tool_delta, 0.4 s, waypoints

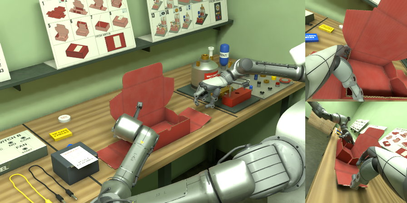R 193 707 1426, -40 91 -14, -86 -42 -29, 19, tips 16 27 122, 17 76 123, 6 47 80, -11 43 71. L -61 719 1241, 56 58 59, 80 -20 -57, 104, tips 6 36 117, 25 -134 118, 6 -137 117, -11 -133 118. Base. Camera 1573, -1 43 90, 100 2 0

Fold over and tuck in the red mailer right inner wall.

R495484507502500500497t500502499i500497499m500501500r500500500 L495497505502500502500t499487508i500503502m500503502r500499499 B500500500
